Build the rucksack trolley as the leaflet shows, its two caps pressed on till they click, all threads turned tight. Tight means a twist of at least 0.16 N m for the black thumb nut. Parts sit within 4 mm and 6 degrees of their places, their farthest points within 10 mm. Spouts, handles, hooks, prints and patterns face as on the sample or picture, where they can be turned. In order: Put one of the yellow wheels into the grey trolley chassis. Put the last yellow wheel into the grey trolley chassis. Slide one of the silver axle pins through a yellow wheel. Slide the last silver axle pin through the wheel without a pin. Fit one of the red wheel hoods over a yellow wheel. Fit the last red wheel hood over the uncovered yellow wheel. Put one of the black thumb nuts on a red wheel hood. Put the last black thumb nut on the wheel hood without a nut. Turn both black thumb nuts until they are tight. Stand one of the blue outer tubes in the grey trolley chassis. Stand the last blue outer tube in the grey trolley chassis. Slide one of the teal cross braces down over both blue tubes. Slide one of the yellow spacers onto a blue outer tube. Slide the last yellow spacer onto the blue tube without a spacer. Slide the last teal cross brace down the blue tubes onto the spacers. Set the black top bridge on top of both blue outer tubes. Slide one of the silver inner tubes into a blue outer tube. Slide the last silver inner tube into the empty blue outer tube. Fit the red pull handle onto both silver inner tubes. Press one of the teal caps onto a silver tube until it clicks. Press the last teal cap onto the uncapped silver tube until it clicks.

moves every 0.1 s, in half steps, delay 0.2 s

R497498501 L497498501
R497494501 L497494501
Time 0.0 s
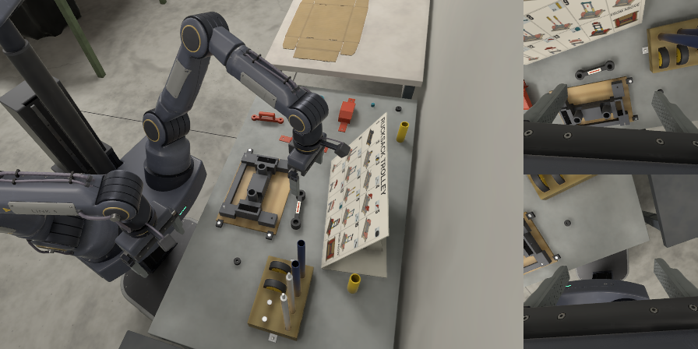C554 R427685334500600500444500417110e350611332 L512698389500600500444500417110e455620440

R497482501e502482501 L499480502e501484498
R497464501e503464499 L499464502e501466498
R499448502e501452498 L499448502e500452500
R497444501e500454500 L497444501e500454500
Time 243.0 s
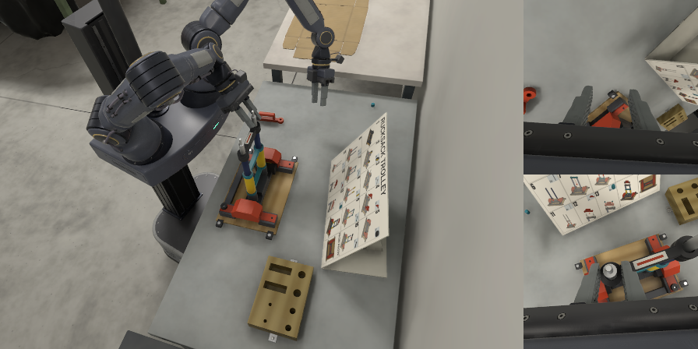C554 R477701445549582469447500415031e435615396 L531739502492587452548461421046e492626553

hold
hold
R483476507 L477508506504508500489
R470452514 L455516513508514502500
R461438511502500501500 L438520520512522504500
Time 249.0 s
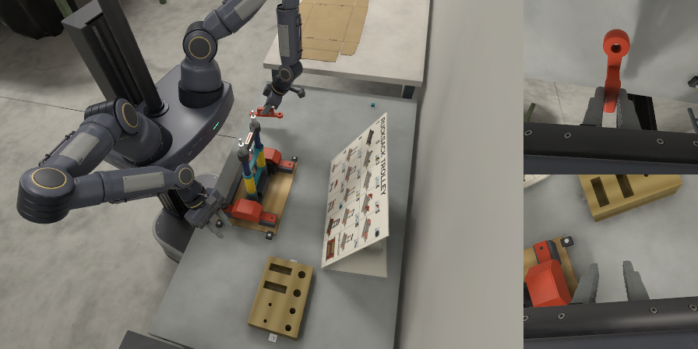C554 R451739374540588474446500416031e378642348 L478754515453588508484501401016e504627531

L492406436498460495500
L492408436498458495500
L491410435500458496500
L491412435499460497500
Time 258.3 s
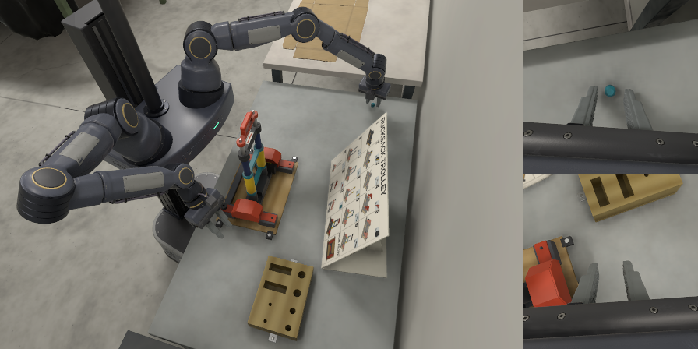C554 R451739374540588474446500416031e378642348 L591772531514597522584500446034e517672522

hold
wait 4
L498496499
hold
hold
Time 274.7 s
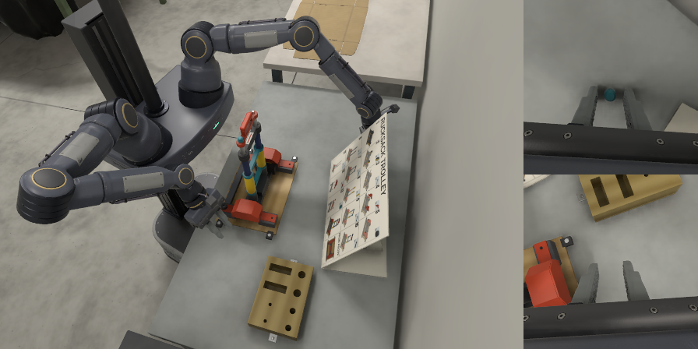C554 R451739374540588474446500416031e378642348 L584773476525597505522499402020e517665503

hold
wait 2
L494474504
L487448504500498500500
L463424510500492500500
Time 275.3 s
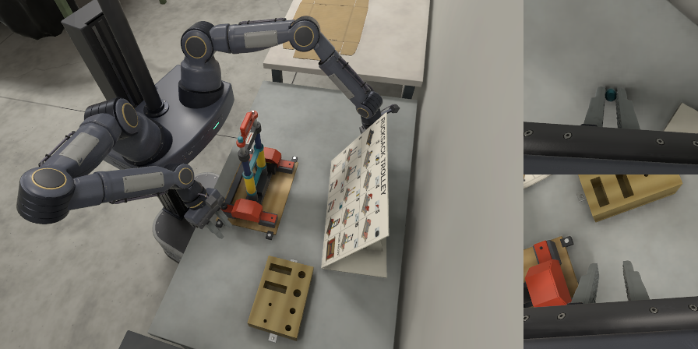C554 R451739374540588474446500416031e378642348 L584773476525597505522499402014e517665503

L438420516499484502500
L422418521498480504500
L415420517498478504500e464396513
L414422510498478504500
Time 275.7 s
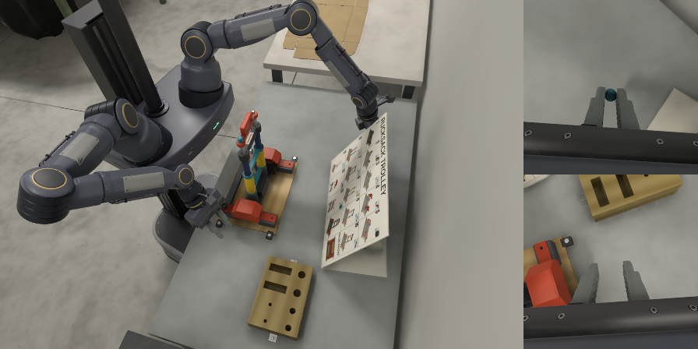C554 R451739374540588474446500416031e378642348 L575758479525597506529499404014e513643505

L417418505498476504500
L419416497500476504500
L421414491500474504500
L424412486498474504500
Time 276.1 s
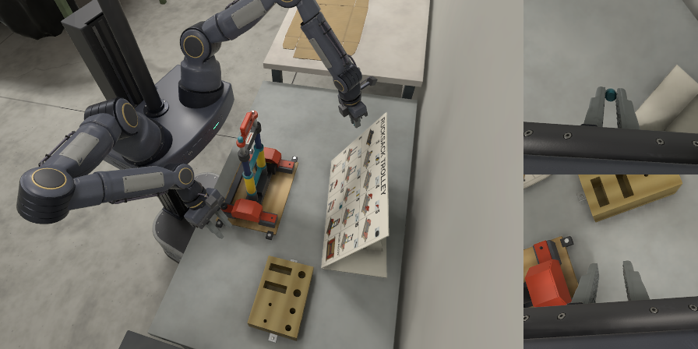C554 R450739374540588474446500416031e378642348 L558742481522597508543498410014e503623506

L425412484498472504500
L426414482501472503500
L425414480501472503500
L422414476501472503500e442452513
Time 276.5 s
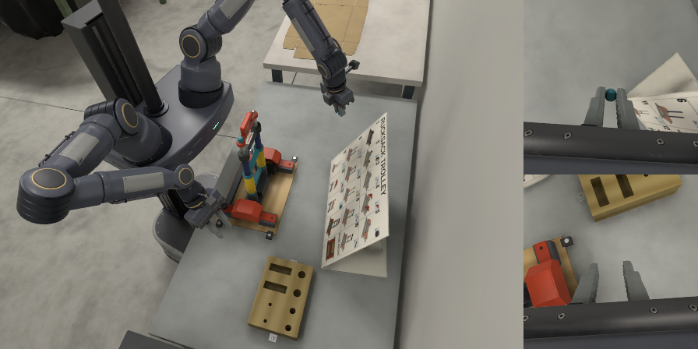C554 R450739374540588474446500416031e378642348 L545727478519598511557498418014e494612507

L422418473501472503500
L419422470502472501500
L415428468502474501500
L413436464502474501500
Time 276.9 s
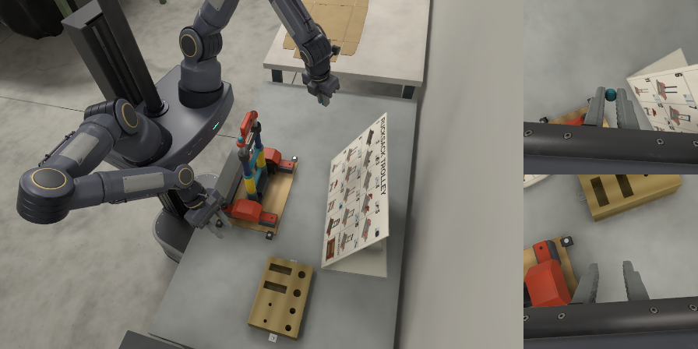C554 R450739374540588474446500416031e378642348 L528708472515598515574499433014e478599510

L410440461502474501500
L406448456503474499500
L406458455503476499500
L406466452503478499500
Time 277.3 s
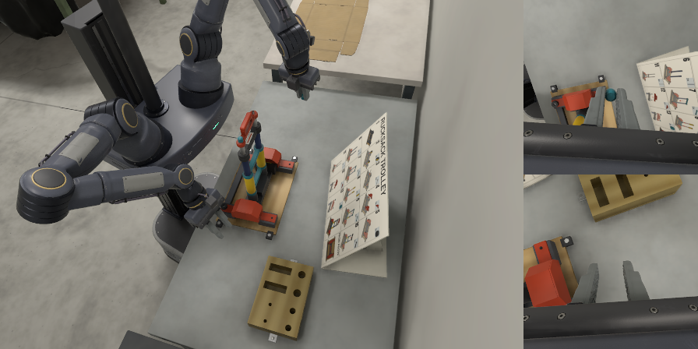C554 R450739374540588474446500416031e378642348 L512696466512598518584500446014e471595510

L405470449503478499500
L403474448503478499500
L406480450503482499500
L423488458500488500500
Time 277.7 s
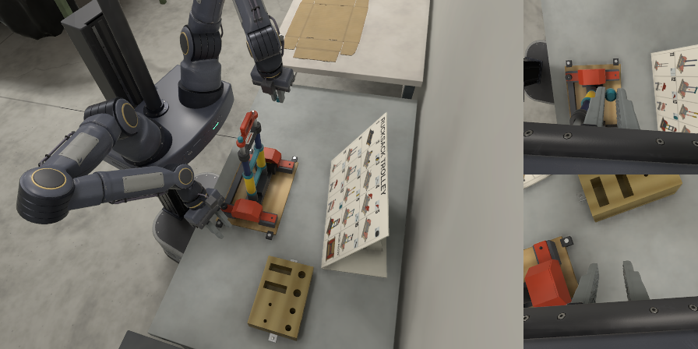C554 R450739374540588474446500416031e378642348 L490688454510597523593500462014e464592505

L443498471500492500500
L469502486
L488502496
hold
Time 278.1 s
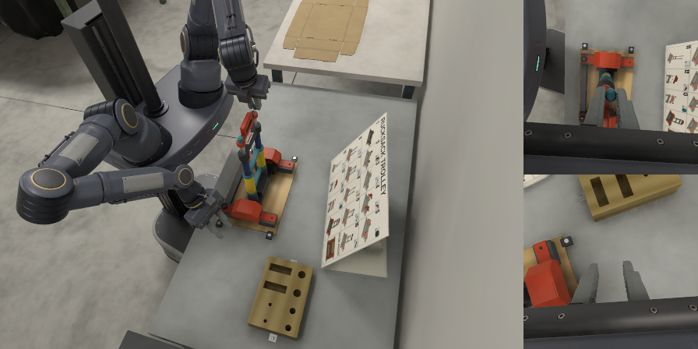C554 R450739373541588474446500416031e378642348 L476686446508597524595499470014e462592500

hold
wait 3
L503500504
hold
hold
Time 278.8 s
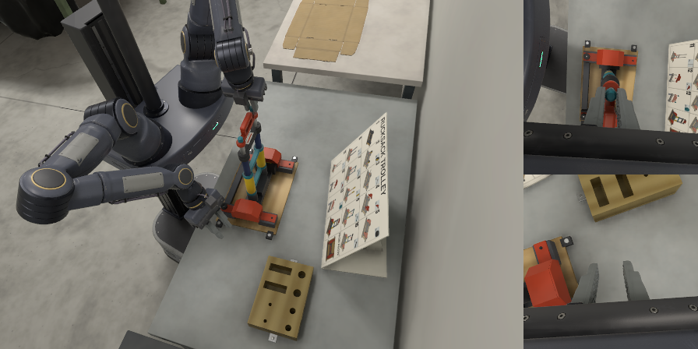C554 R450739373541588474446500416031e378642348 L475686446508597524595500470014e462592500

L498498504
hold
L498500504
L499502502
L499506502
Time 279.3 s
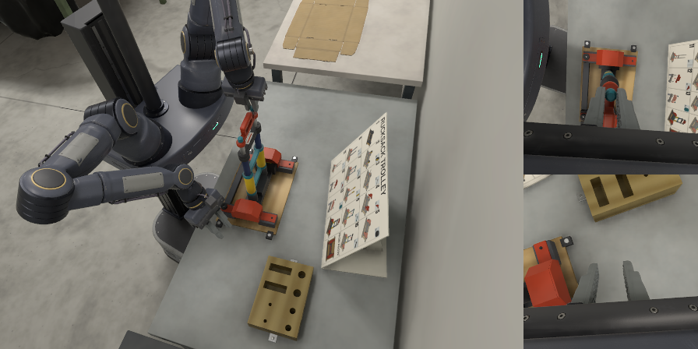C554 R450739373541588474446500416031e378642348 L476686446508597524595500470014e462592500

L499510502
L498514504e513504493
L498520504e513506491
L496524503e508506488
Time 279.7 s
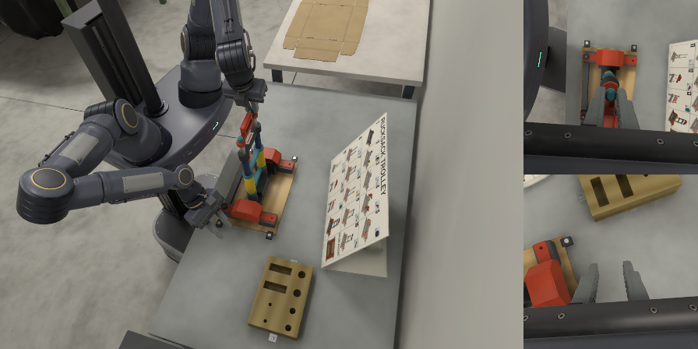C554 R450739374541588474446500416031e378642348 L476688446508597524595499470014e463592499

L496522503
L498524504499500502500
L500526504
hold
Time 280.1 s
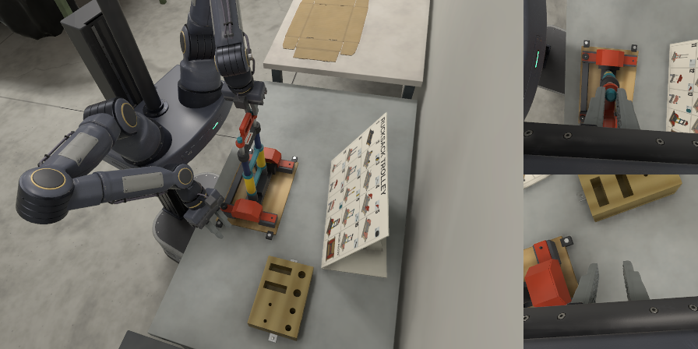C554 R450739374541588474446500416031e378642348 L475689445509597525595499470014e464593498

hold
L499512506
L499500506
L502494505
L501490503
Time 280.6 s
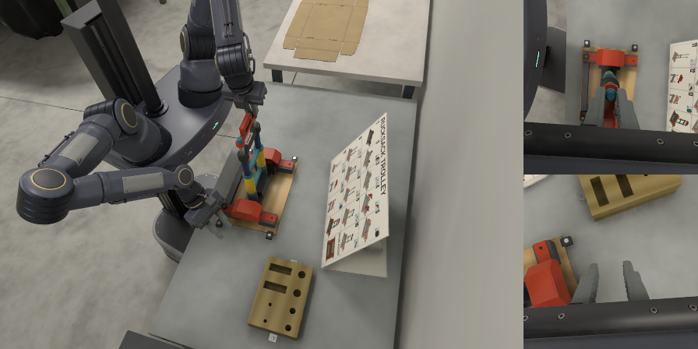C554 R450739373541588474446500416031e378642348 L475689446508597525595500470014e463593498

L499490502
hold
hold
L498502504
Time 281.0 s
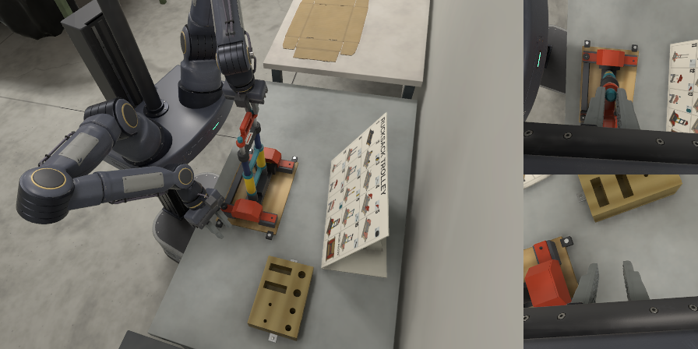C554 R450739373541588474446500416031e378642348 L476688446508597525595500470014e463593499

L498508504
hold
hold
hold
hold
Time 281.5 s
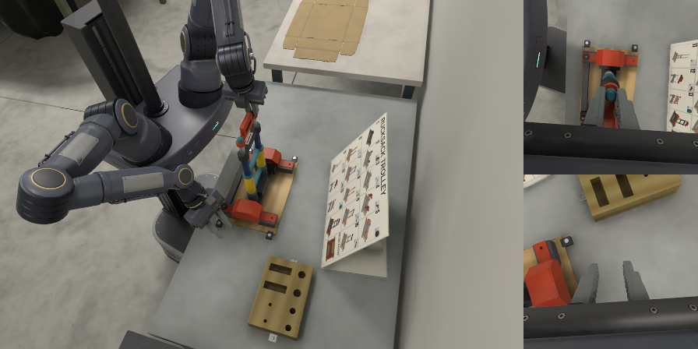C554 R450739373541588474446500416031e378642348 L475689446508597524595500470014e463592499

L498502504500500500515
hold
hold
L499502502
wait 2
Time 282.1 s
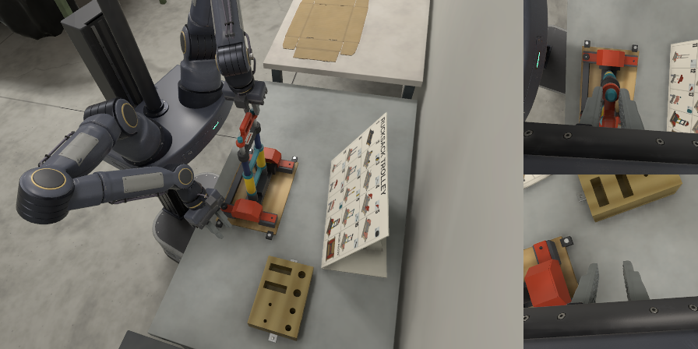C554 R450739373541588474446500416031e378642348 L475690446508597525595500470028e463592499

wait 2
L496478498500500500540
L497458496500500500540
L509442513500500500540
L524438537500500500540
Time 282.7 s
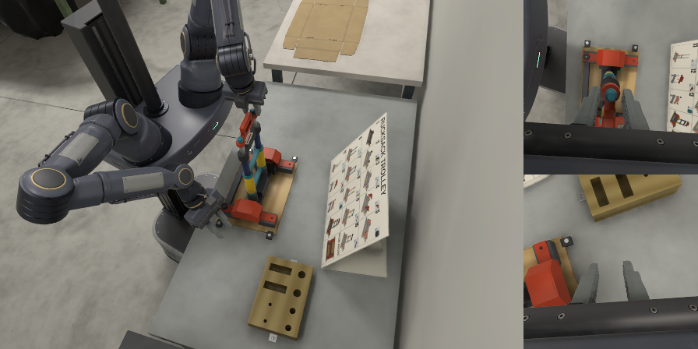C554 R450739373541588474446500416031e378642348 L475687445508597525595500470029e463592500

L533442555500500500540
L536450561500500500534
L530462551
L522474536
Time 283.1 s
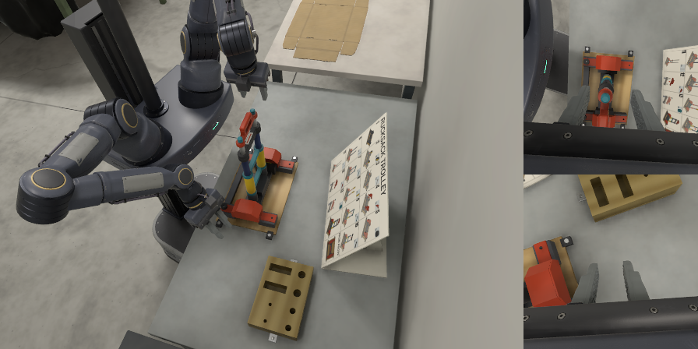C554 R450739373541588474446500416031e378642348 L479676451508597524595500470060e461590508

L511486519
hold
hold
hold
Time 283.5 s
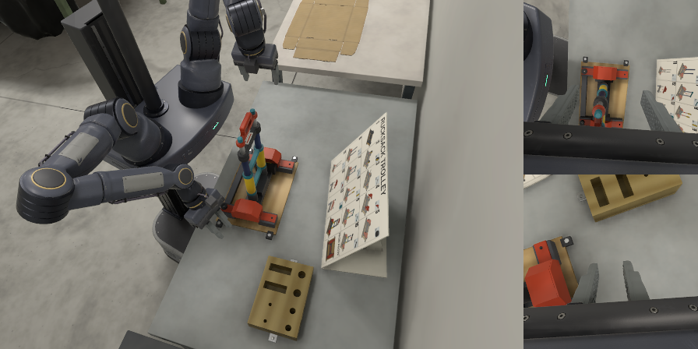C554 R450739374541588474446500416031e378642348 L484671459508597524595500470080e459590516

hold
hold
hold
hold
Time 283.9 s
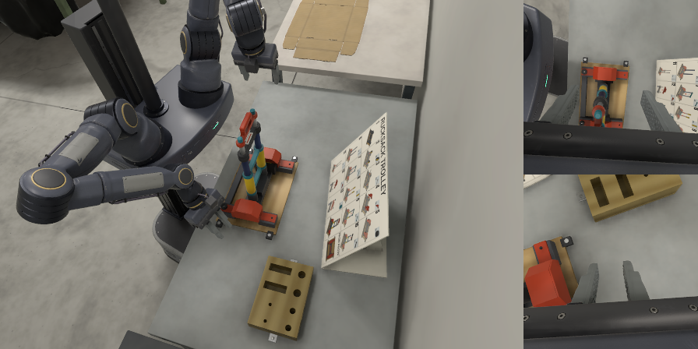C554 R450739374541588474446500416031e378642348 L484671459508597525595500470080e459590516

hold
hold
hold
hold
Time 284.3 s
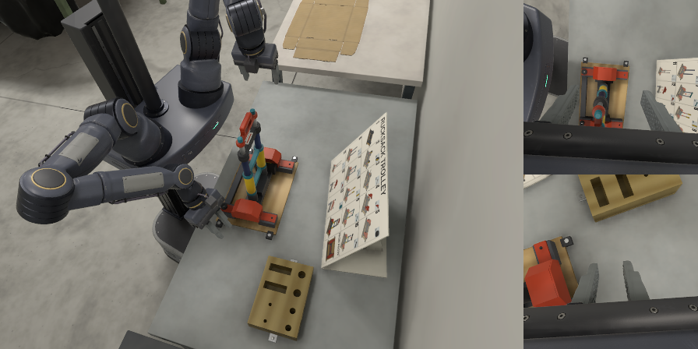C554 R450739374541588474446500416031e378642348 L484671458508597525595500470080e459590516

done
